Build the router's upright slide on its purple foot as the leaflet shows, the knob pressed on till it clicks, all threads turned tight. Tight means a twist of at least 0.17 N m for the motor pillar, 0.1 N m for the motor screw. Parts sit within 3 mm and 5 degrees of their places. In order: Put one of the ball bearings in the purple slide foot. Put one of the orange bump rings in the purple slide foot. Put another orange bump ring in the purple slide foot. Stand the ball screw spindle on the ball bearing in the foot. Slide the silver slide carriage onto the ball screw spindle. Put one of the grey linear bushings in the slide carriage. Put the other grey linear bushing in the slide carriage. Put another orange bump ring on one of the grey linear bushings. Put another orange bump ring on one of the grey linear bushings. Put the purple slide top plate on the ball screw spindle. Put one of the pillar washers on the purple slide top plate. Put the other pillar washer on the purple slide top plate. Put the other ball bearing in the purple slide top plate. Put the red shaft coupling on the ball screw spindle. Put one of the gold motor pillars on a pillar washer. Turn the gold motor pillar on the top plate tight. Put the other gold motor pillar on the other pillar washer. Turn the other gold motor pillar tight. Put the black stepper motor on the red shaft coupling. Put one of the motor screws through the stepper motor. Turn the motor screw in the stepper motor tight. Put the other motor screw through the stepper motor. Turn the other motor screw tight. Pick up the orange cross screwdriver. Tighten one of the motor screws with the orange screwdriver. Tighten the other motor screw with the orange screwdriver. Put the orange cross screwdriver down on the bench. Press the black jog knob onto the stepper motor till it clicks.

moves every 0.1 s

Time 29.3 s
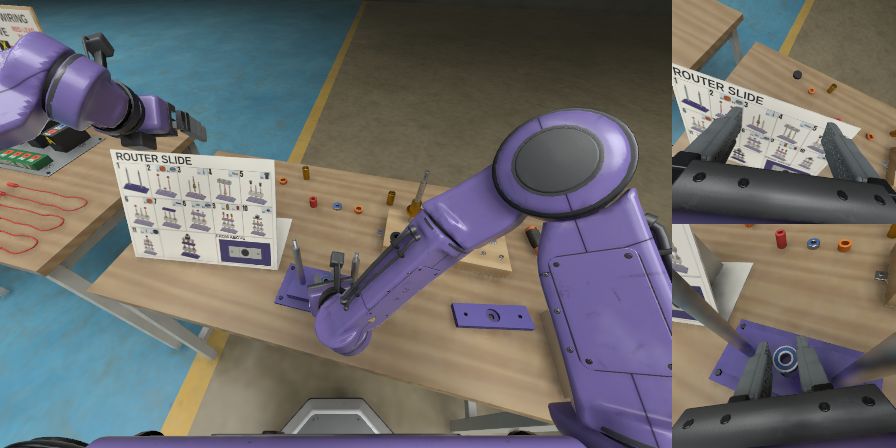C550 R497642328483564575597500522031e555538300 L425568366495571571600500507094e382537257 E500550

R501521499e488515506
hold
hold
hold
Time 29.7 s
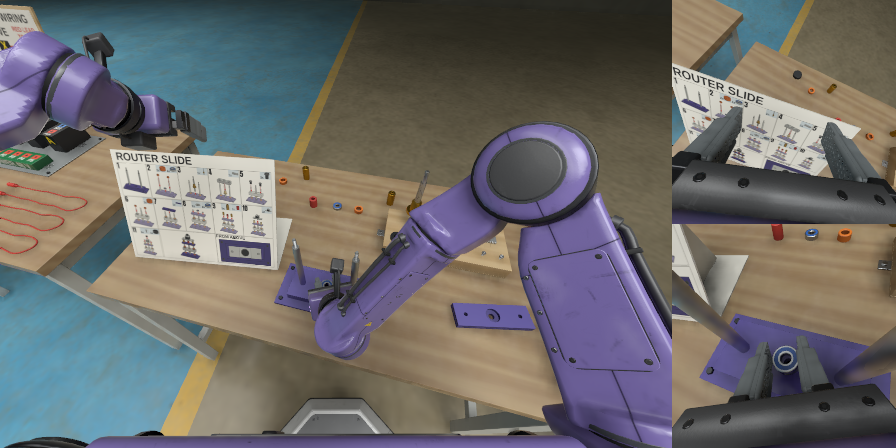C550 R497646328484564575598500521031e552542302 L425568366495571571600500507094e382537257 E500550

hold
R501503500500500501500
R501505500
R501507501
R501507501
